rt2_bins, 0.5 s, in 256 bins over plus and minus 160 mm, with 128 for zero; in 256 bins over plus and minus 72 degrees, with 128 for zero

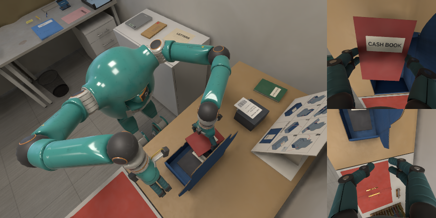R 583 -205 1087, 25 5 -97, 96 -10 25, 31, tips 0 -25 146, 12 23 147, -12 24 147. L 544 74 911, 0 0 -100, 98 -19 0, 99, tips 0 61 146, 12 -56 146, -12 -56 146. Base. Camera 727 -208 1678, -48 28 -83, 67 73 -14

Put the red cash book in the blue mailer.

0 128 128 128 128 128 128 192 128 128 128 128 128 128 128 128 128 140 65 122 128 128 144 84 128 128 128 128 128 128 128 128 128 128 128 128
